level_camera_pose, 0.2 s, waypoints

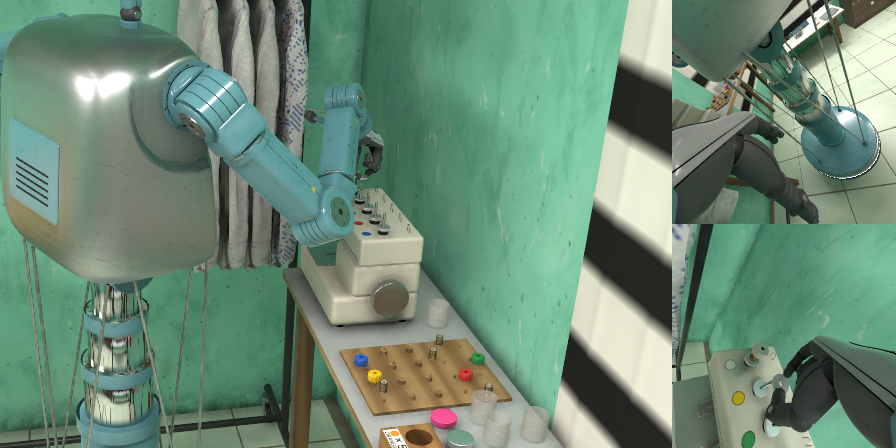R 107 734 1953, 0 100 0, 63 0 77, 11, tips 18 28 107, 18 65 108, 6 45 63. L -458 923 1982, -7 100 6, -62 -9 78, 96, tips 15 12 123, 21 -106 124, 4 -106 125. Base. Camera 1752, 3 40 92, 100 -6 0
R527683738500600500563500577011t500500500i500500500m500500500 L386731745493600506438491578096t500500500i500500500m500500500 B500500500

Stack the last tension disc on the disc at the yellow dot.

R526685740500600500563500578000t500504498i501494497
